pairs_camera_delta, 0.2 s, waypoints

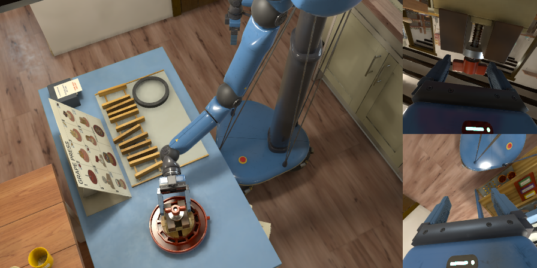R 157 -481 1984, 2 51 86, -7 86 -51, 94. L -92 269 1460, 13 86 -50, 99 -12 5, 85. Base. Camera 2355, -2 -51 -86

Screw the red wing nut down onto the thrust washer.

R: position x=+0 y=+0 z=+0 | L: position x=+1 y=-12 z=-21 rotation rx=+0.8 ry=-1.7 rz=-0.2 | base forward=+0 left=+0 turn_left=+0.0
